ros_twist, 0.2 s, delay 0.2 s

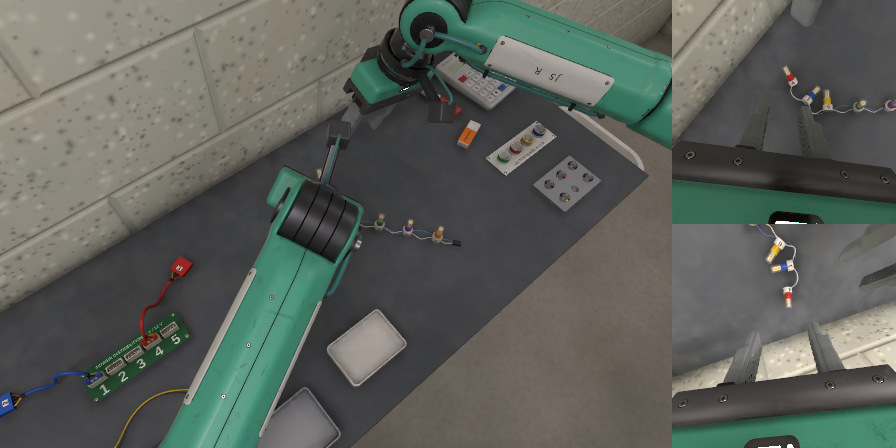R 795 -216 162, 22 24 -95, 1 97 25, 50. L 763 -107 127, 53 -41 -74, -81 -50 -30, 32. Camera 471 119 696, 35 -33 -87, -63 -78 4

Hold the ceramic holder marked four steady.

right_twist: {linear: {x: 0.039, y: 0.027, z: -0.071}, angular: {x: 0.12, y: -0.12, z: -0.02}}
right_gripper: {position: 0.050}
left_twist: {linear: {x: 0.026, y: -0.041, z: -0.048}, angular: {x: -0.51, y: 0.09, z: 0.43}}
left_gripper: {position: 0.032}
